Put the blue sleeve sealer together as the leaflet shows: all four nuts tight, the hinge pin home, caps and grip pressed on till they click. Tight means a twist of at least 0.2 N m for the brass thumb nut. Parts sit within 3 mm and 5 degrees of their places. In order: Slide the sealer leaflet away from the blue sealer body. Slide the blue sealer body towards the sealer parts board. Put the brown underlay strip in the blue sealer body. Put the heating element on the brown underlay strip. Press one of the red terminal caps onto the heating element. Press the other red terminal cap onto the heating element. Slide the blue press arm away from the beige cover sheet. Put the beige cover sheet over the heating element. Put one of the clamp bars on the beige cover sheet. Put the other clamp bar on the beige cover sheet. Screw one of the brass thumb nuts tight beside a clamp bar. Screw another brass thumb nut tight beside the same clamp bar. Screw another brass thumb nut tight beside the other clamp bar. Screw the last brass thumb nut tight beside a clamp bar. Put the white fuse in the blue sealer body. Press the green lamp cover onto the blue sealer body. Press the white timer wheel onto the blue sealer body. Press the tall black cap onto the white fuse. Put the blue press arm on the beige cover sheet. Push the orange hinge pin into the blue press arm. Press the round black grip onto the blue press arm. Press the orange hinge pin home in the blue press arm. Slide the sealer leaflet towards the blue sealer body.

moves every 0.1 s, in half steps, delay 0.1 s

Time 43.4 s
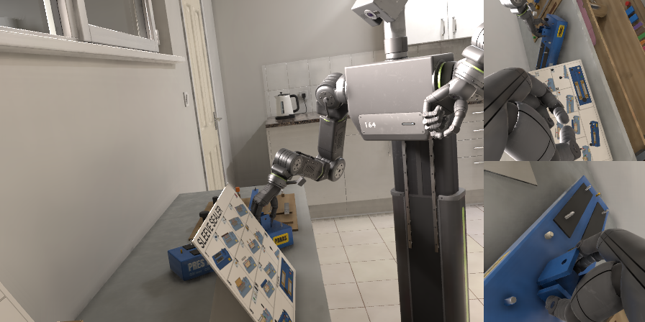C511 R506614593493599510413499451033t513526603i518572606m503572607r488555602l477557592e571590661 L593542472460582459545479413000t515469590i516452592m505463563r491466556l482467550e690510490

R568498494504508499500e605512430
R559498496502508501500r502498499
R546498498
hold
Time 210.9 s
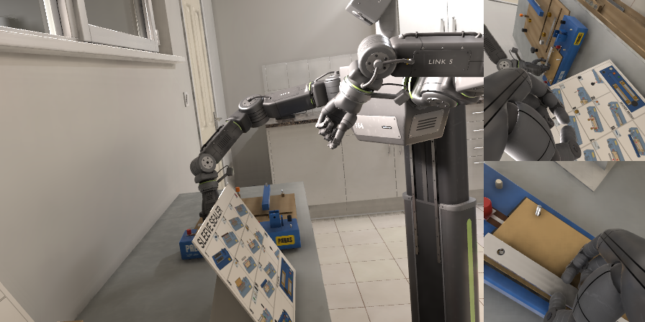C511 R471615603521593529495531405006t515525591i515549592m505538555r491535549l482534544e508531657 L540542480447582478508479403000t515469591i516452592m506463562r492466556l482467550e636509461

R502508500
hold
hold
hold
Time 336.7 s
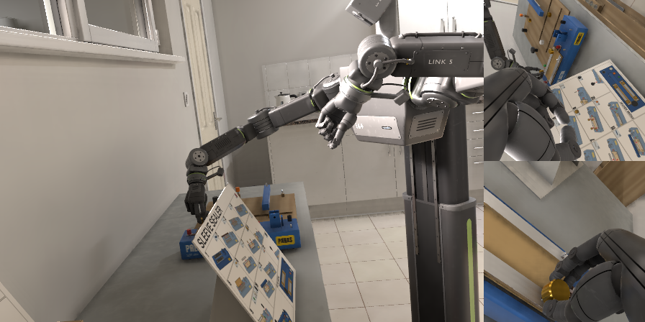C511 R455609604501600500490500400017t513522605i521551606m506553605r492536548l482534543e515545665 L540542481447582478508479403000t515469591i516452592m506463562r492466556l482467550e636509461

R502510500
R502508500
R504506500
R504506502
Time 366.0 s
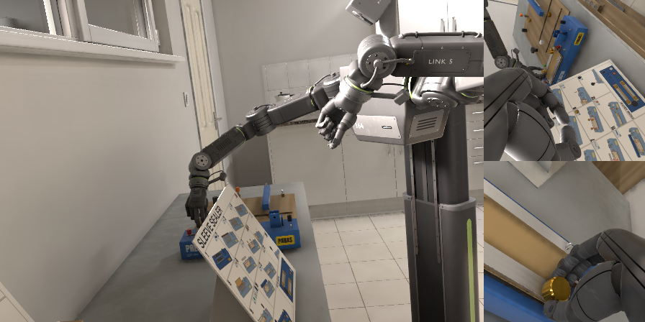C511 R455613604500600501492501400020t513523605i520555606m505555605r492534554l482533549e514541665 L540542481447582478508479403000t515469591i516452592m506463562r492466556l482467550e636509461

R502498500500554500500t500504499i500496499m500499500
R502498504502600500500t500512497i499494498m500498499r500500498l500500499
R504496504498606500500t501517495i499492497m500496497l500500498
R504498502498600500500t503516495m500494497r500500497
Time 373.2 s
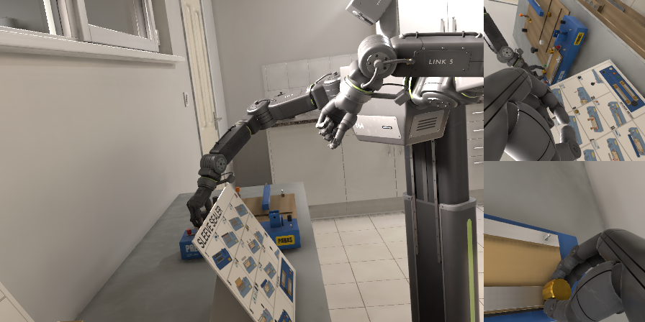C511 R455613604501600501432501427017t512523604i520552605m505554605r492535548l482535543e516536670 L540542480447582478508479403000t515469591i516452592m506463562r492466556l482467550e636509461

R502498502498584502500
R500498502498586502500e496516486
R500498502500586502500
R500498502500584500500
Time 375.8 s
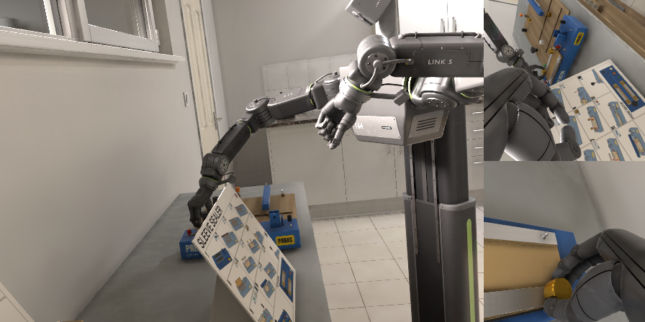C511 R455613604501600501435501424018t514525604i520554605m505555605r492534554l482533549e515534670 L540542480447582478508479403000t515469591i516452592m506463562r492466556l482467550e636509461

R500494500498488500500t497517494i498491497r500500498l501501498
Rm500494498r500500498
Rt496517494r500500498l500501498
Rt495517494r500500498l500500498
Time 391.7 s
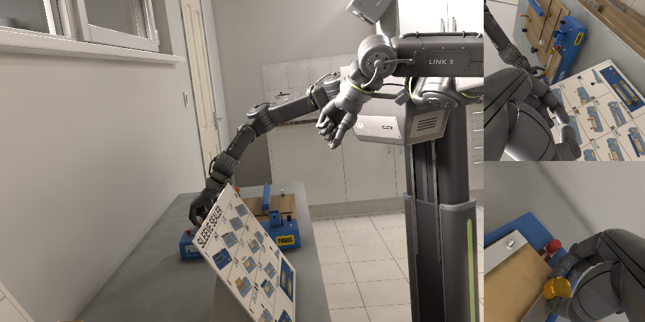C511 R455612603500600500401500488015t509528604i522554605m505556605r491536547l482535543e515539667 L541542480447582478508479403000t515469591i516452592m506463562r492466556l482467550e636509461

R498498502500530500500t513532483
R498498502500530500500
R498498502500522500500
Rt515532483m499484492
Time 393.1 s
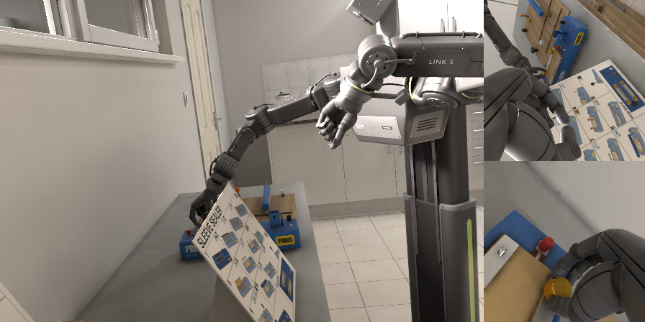C511 R455612603500600500400500507015t511527604i521554604m505556605r491536547l482535543e513540664 L541542480447582478508479403000t515469591i516452592m506463562r492466556l482467550e636509461

R500500502500500500500
hold
hold
hold
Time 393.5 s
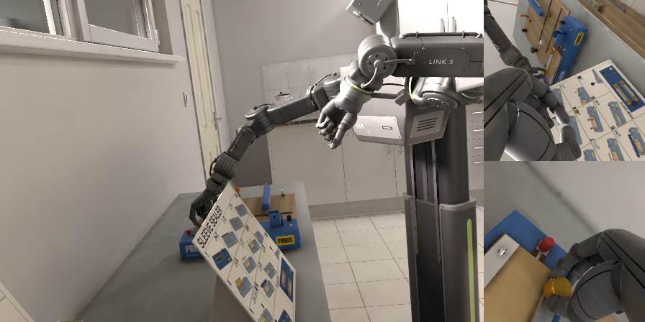C511 R455612603500600500400500506015t513527604i521554604m505556605r491536547l482535543e513540664 L541542480447582478508479403000t515469591i516452592m506463562r492466556l482467550e636509461

R500500502500500500500
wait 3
Rt510525489i497490497m500489495
R498498502500504500500t503508498i499497499m500497499
R498496502500506500500t500499500i500501500m500501500
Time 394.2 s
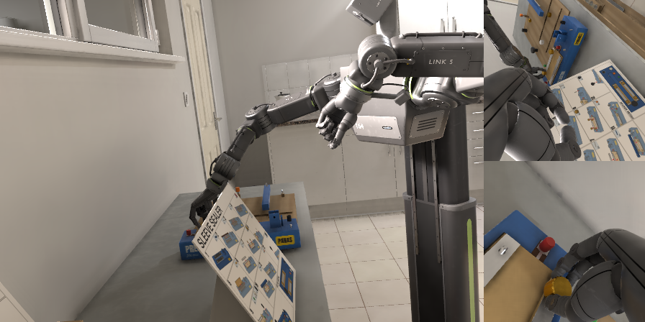C511 R455612603500600500400500505016t513527604i521554604m505556605r491536547l482535543e513540664 L541542480447582478508479403000t515469591i516452592m506463562r492466556l482467550e636509461

Rt500499500i500501500m500501500
Rt501499500i500502500m500502500
Rt501499499i500502500m500503500
Rt501494499i500507500m500507500r500500501l500500501
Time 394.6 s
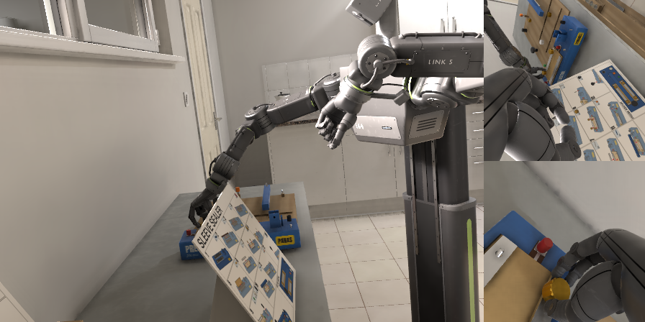C511 R455612603500600500400500507021t512523605i521556605m505558605r491536547l482535543e513540664 L540542480447582478508479403000t515469591i516452592m506463562r492466556l482467550e636510461

Rt501492499i499507500m500505500
Ri499505501m500502501r500498505l500499504
R502498502t500497501i499501501r500499503l500499503
Rm501499500r501497504
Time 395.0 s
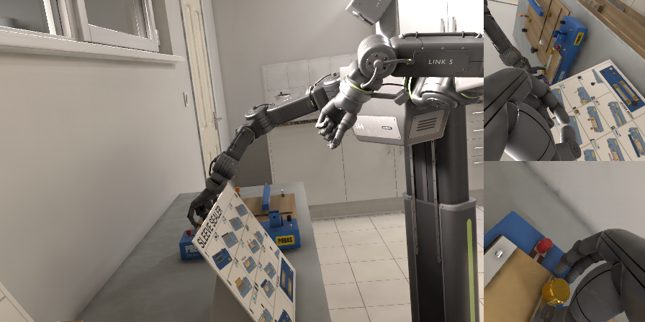C511 R455612603500600500400500507035t513516604i521563605m505563605r491535550l482534546e513540664 L540542480447582478508479403000t515469591i516452592m506463562r492466556l482467550e636510461

Rr501498503l501499503
R502494502
R502480502
R504466502500498500500r500501501l500500501
R518462502500488500500l500500501
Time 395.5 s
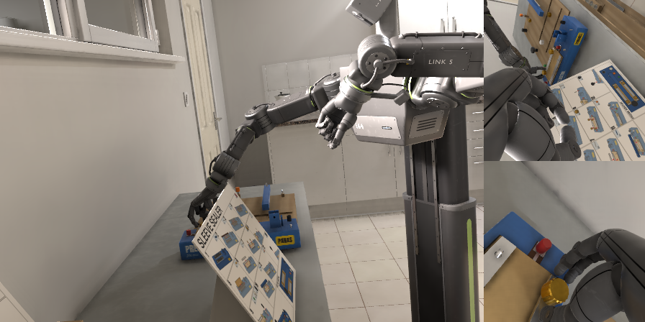C511 R455611603500600500400500507034t513516605i520562606m506562605r492532554l482533549e513540664 L540542480447582478508479403000t515469591i516452592m506463562r492466556l482467550e636510461

R536468500500474500500
R552480498500462500500r499501501
R560492499500456500500
R563500501500452500500
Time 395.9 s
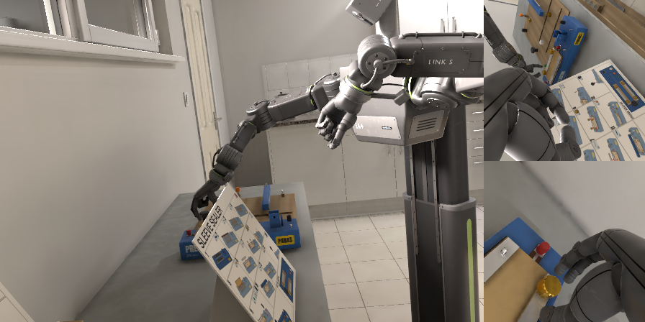C511 R460606603500600500400500495034t513516605i520562606m506562605r492533555l482533550e515537669 L540542480447582478508479403000t515469591i516452592m506463562r492466556l482467550e636510461

R564502501500452500500
R564502499500452498500
R564502499500452498500
R564502499500452498500
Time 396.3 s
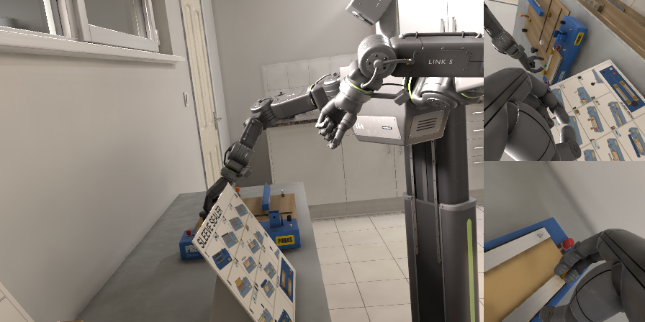C511 R470606603499600500406500467034t513516605i520562606m506562605r491534555l482533550e520535677 L540542480447582478508479403000t515469591i516452592m506463562r492466556l482467550e636510461

R564502501498452500500
R560502499498454500500
R554502500500460498500e514484520
R542502499500468498500
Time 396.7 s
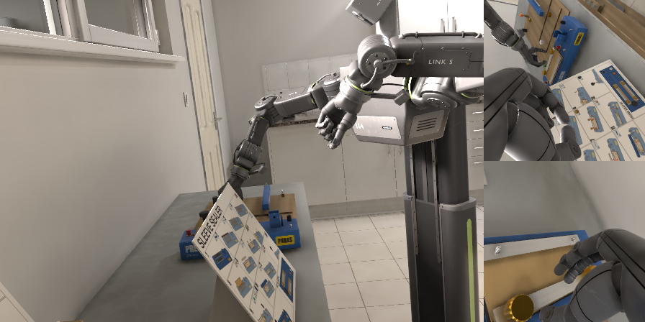C511 R481606603499600500419499442034t513516605i520562606m506562605r491534555l482533550e524534683 L540542480447582478508479403000t515469591i516452592m506463562r492466556l482467550e636510461

R530500501500478498500
R518500500
R508500501500494500500
R504500502
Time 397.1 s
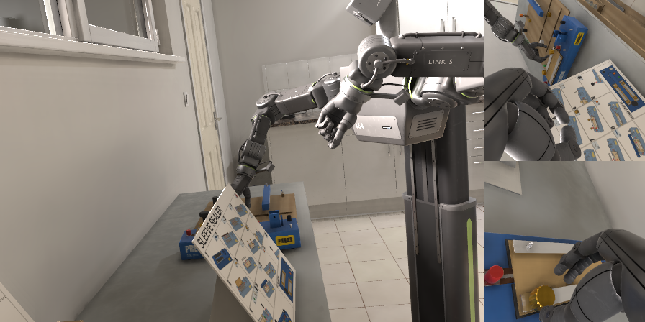C511 R487606602500600500429500430034t513516605i520562606m506562605r491534555l482533550e525532684 L540542480447582478508479403000t515469591i516452592m506463562r492466556l482467550e636509461

hold
hold
R502512502t500502499i500498499
R500524502i500498500m500499501
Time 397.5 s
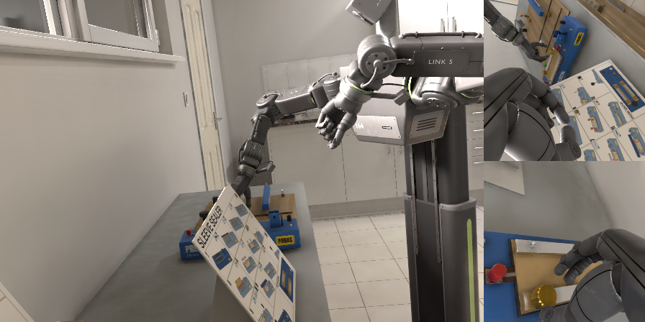C511 R487606603500600500429500429034t513516605i520562606m506562605r491534555l482533550e526532685 L540542481447582478508479403000t515469591i516452592m506463562r492466556l482467550e636509461

R500532502
R500530502m500499500
hold
R502508502
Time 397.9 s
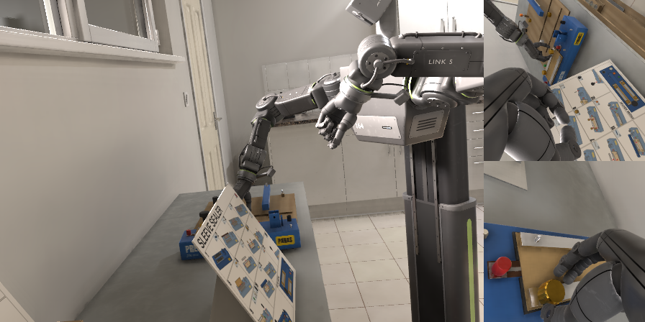C511 R487611603500600500429500429030t513518604i520560606m506561606r491534555l482533550e525534683 L540542480447582478508479403000t515469591i516452592m506463562r492466556l482467550e636509461

hold
Rt499501501i500496500m500497500
Rt499507501i500490500m500492500
Rt500511500i500494499m500489500
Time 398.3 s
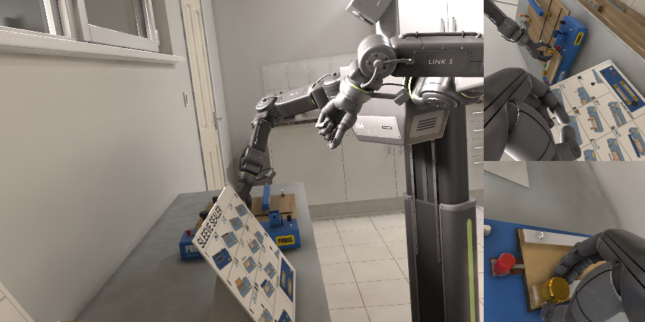C511 R487612603500600500429500429029t513518604i520560606m506560605r491534555l482533550e525534683 L540542481447582478508479403000t515469591i516452592m506463562r492466556l482467550e636509461

R502500500t500508500i500495500m500495500
Rt500501499i499496499m500499499
Rt501513496i498490498m499494497r500500499l500500499
Rt503525490i497485495m499488494r500500497l501500498
Rt503529488i497483494m499486494
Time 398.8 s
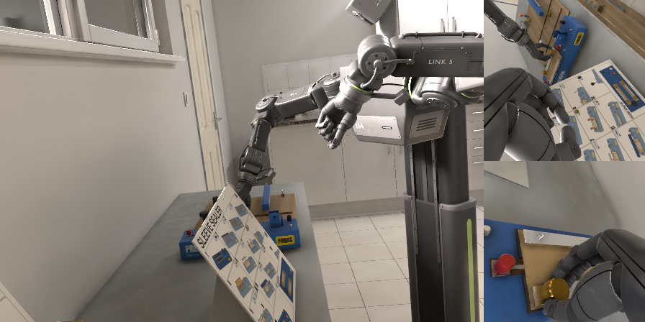C511 R487612603500600500429500429018t512524604i520554606m505554605r491534555l482533550e525534683 L540542480447582478508479403000t515469591i516452592m506463562r492466556l482467550e636509461

R502498502500502500500t503523491i498486495m500489495l501500498
R500498502500506500500r500500498l501500498
R500498502500512500500r500500498
R502498500500522500500t502523491r500500498l500500498
R502498500500528500500
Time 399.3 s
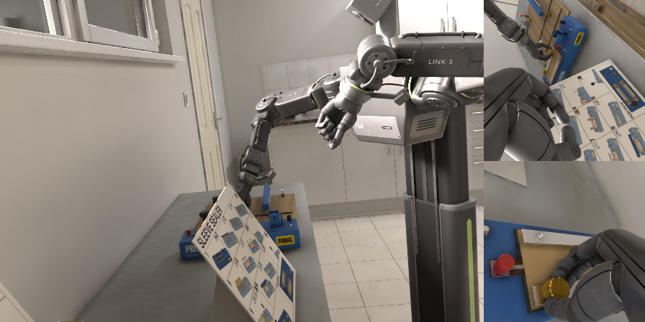C511 R487612603500600500427500431016t513525604i521553606m506554605r492534552l483533547e525535683 L540542480447582478508479403000t515469591i516452592m506463562r492466556l482467550e636509461

R502498500500534500500t503524490m499488495r500500498l500500498
R502498502500534500500t504525490i497486495r500501498
R500498502500536500500t506525490r500501498l500501498
R500498502500534500500t507527489i496485494m499486494r500501498
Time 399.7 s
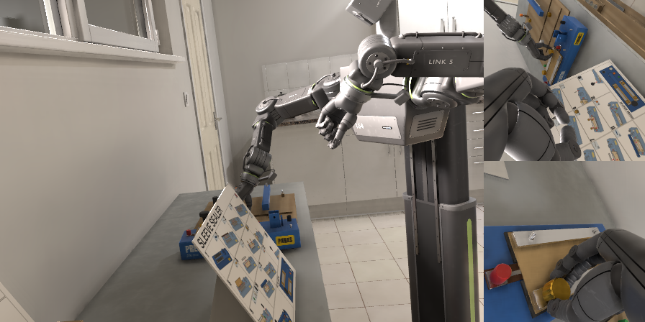C511 R487612602500600500416500446016t509525604i521553606m505554605r492534549l482533545e524537682 L540542480447582478508479403000t515469591i516452592m506463562r492466556l482467550e636509461

R500498502500534500500t509529486i496483493m499485493
R500498502500532500500t510531486r500501499l500501499
R502498500500530500500t511531485e488508483
R502498500500528500500i495482493
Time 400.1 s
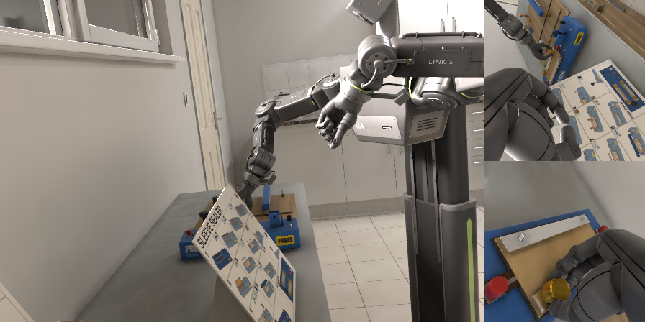C511 R487612603500600500407500464014t508526604i522552605m504552604r492535548l482534543e523539680 L540542480447582478508479403000t515469591i516452592m506463562r492466556l482467550e636509461

R502498500502522500500t512530486r500501499l500501500
R502498500502516500500t513529487i495483493m501487494
R502496500502512500500
R502496500500510500500t514528487i496484493m500488494
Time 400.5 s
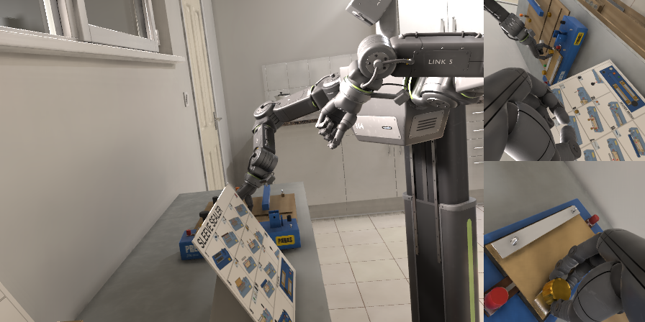C511 R487613602500600500403500477014t507526603i521551605m504552604r492536547l481535543e522540678 L540542480447582478508479403000t515469591i516452592m506463562r492466556l482467550e636509461

R504498500500510500500t515527488i496485493
R504498498500510500500t515526489i496485494m499489495
hold
Rt516527488i496485494m500488495
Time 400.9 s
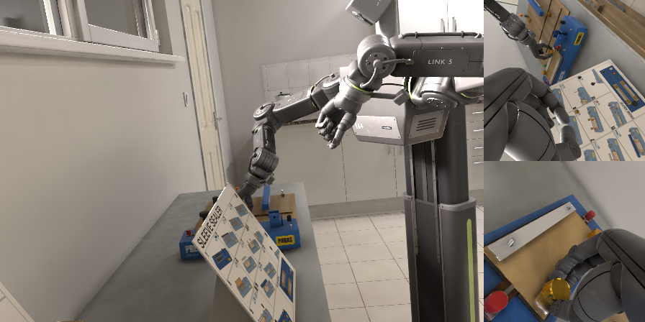C511 R487613603500600500402500483014t507526603i521551605m505553605r492536547l481535543e522541677 L540542481447582478508479403000t515469591i516452592m506463562r492466556l482467550e636509461

hold
hold
Rt518527488
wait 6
Rt518527488i496484493m498488494
hold
hold
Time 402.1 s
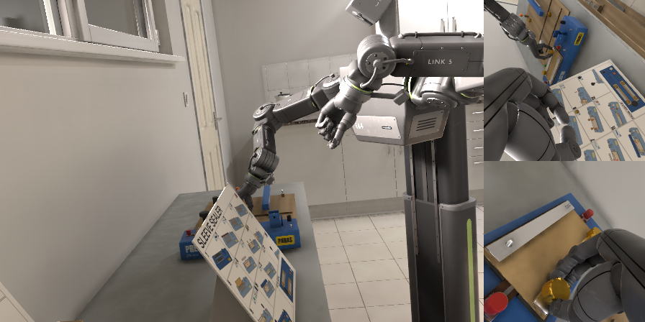C511 R487613603500600500401500484014t507526604i521552605m505553605r492536547l481535543e521541677 L540542481447582478508479403000t515469591i516452592m506463562r492466556l482467550e636509461

R502498500500500500500
hold
hold
Ri496482493m501490496
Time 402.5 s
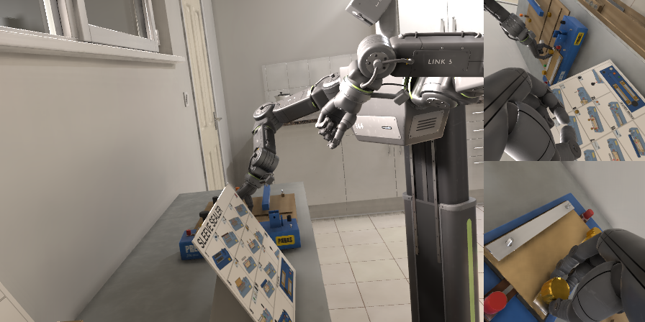C511 R487613603500600500401500483014t508526604i521552605m504551604r492536547l481535543e522541677 L540542481447582478508479403000t515469591i516452592m506463562r492466556l482467550e636509461

hold
R502498500500500500500t517529486i496481492
hold
hold
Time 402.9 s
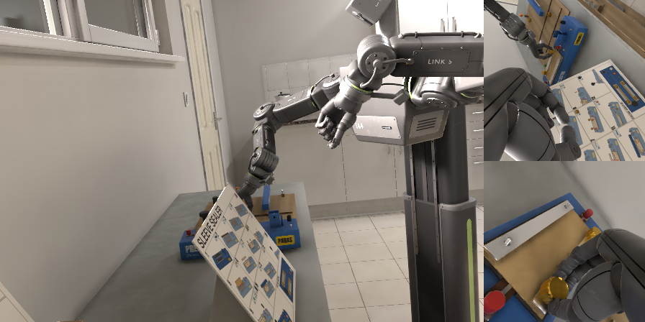C511 R487613603500600500401500483015t509525604i518554606m505551604r492536547l481535543e522541677 L540542481447582478508479403000t515469591i516452592m506463562r492466556l482467550e636509461

Rt517529486i499481493
hold
Rm500497499
hold
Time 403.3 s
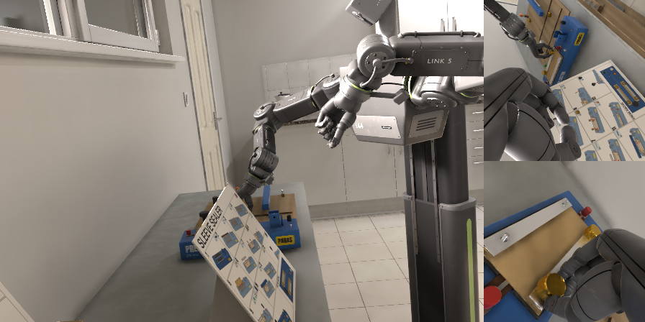C511 R487613604500600500401500483011t514526604i516554606m505545602r492536547l481535543e522541678 L540541481447582478508479403000t515469591i516452592m506463562r492466556l482467550e635509461

Rt511527487i501480492m500499500
Rt507516494i501489496m500500499
R503496488t501502500i499499500
R504496485t500499500i497501500m500501500
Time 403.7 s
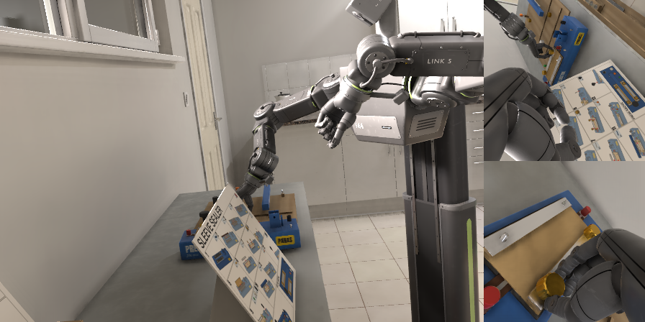C511 R487613604500600500401500484012t514526604i519554606m505546602r492536547l481535543e522541678 L540542481447582478508479403000t515469591i516452592m506463562r492466556l482467550e635509461

Rt501499500i498501500m500501500
Rt502499499i499502499m500502500
Rt502499500i499503500m500503500
Rt502493500i501507500m501511501r500500501l500500501
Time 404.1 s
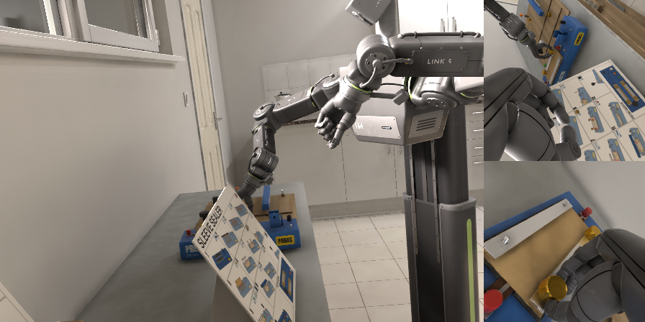C511 R487613604500600500401500484017t512522604i516557606m504548602r492536547l481535543e522541677 L540542481447582478508479403000t515469591i516452592m506463562r492466556l482467550e635509461

Rt502492500m501515502r500498505l501498504
Rt501493500i503503499m502515502r500499504l500499503
R502500500500500500500t500498500m501508501r500499503l501498504
Ri503500500m500501501r500498503l500500503
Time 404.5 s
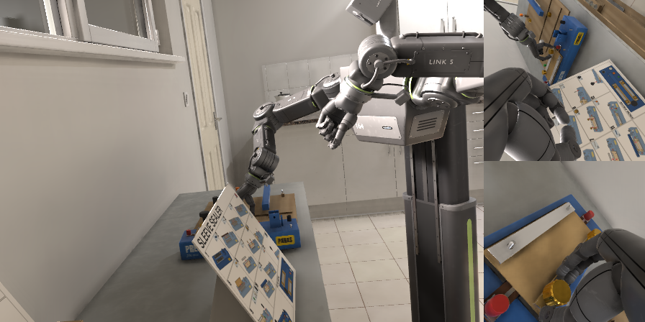C511 R487612602500600500401500483035t514515604i518562605m506564604r492535551l482534546e521541677 L541542480447582478509479403000t515469591i516452592m506463562r492466556l482467550e636509461

R502498504t499502500r500498503
R502490502m500498500l500500501
R502474502l501499502
R502456504500496500500t500499500i500501500m500501500r500501501
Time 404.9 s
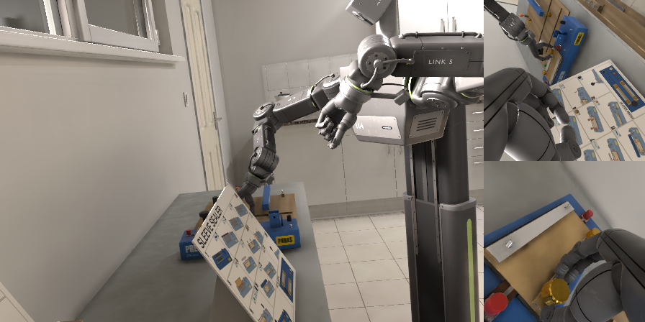C511 R487612602500600500401500484034t513516604i520562606m505563605r492533554l482533549e521541677 L540542481447582478508479403000t515469591i516452592m506463562r492466556l482467550e636509461

R507440511500488500500l500500501
R513440523500476500500r500501501
R516456532500466500500
R519478540500458500500r500500501
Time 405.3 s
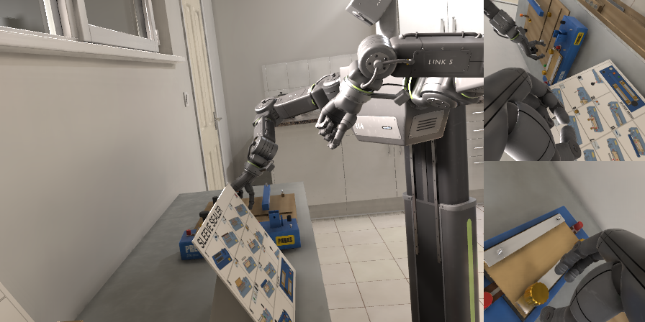C511 R488602605499600500403500475036t513516604i520563606m505564605r492534555l482533550e524536681 L540542480447582478508479403000t515469591i516452592m506463562r492466556l482467550e636509461

R519492542500454500500
R521498542500454500500
R521498542500454500500
R521498542500454500500
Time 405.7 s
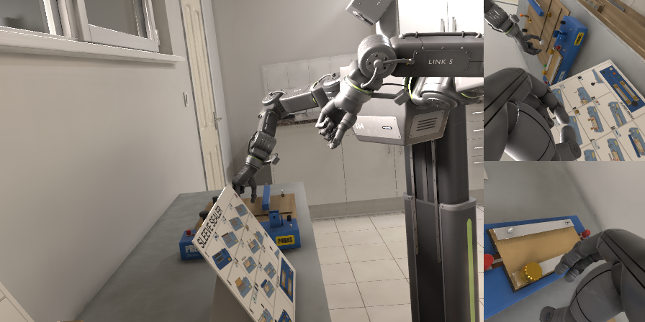C511 R491601612499600500413500450036t513515604i520563606m505564605r492534555l482533550e532531690 L540542481447582478508479403000t515469591i516452592m506463562r492466556l482467550e636509461

R521498542500454498500
R521500544500454498500
R519500544500454498500
R519500542500454500500
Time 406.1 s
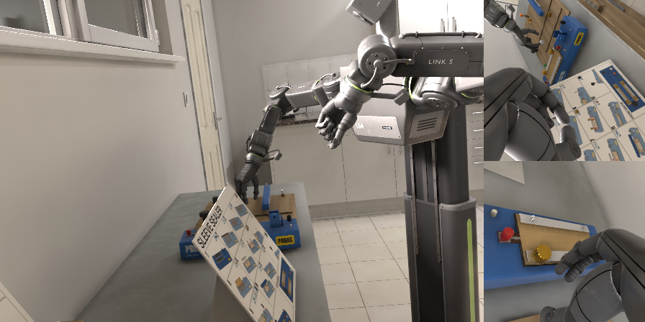C511 R495601619500600500431500428036t513515604i520563606m505564605r492534555l482533550e540526697 L540542481447582478508479403000t515469591i516452592m506463562r492466556l482467550e636509461

R519498542500454500500
R521498542500452500500
R521498542500452500500
R521500542500452500500
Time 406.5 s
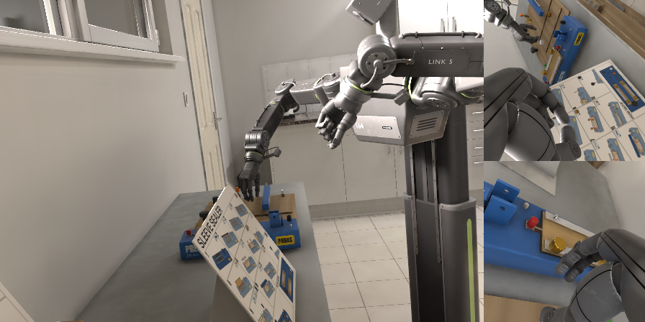C511 R498601626500600501453500412036t513515604i520563606m505564605r492534555l482533550e546523700 L540542481447582478508479403000t515469591i516452592m506463562r492466556l482467550e635509461

R521500540500454500500
R521498540498454500500
R521498540498452500500
R521498542500452500500
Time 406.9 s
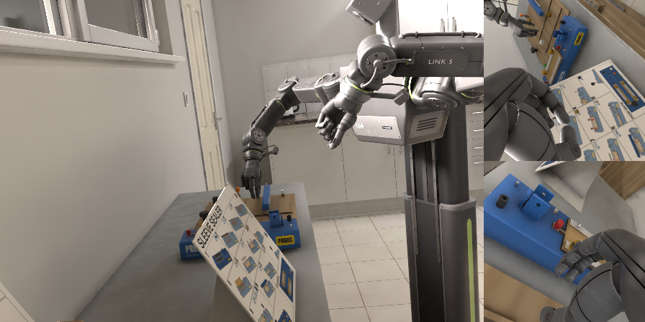C511 R501601633499600500479500402036t513515604i520563606m505564605r492534555l482533550e549521702 L540542481447582478508479403000t515469591i516452592m506463562r492466556l482467550e635509461

R521500540500452500500
R521500540500454498500
R521500542500454500500
R521498542502454500500
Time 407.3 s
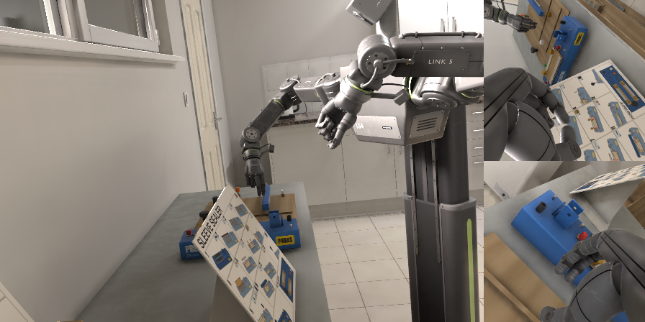C511 R505601640500600499507500400036t513515604i520563606m505564605r492534555l482533550e551520703 L540542481447582478508479403000t515469591i516452592m506463562r492466556l482467550e635509461

R521498542502452500500
R521498542502452500500
R519500540500452500500
R521504540500454500500
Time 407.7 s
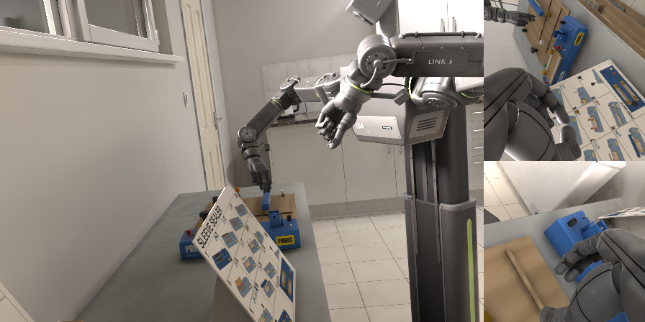C511 R508600648499600500535500406036t513515604i520563606m505564605r492534555l482533550e551520703 L540542481447582478508479403000t515469591i516452592m506463562r492466556l482467550e635509461

R521512542502454500500
R518532538502458500500
R516558530502466500500
R510574519502478498500
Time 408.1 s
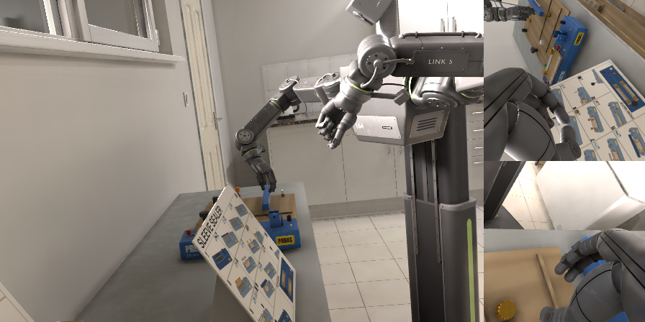C511 R511604654499600499558500419036t513515604i520563606m505564605r492534555l482533550e550520702 L540542481447582478508479403000t515469591i516452592m506463562r492466556l482467550e635509461

R507570509
R502550504502496500500
R504526502
hold
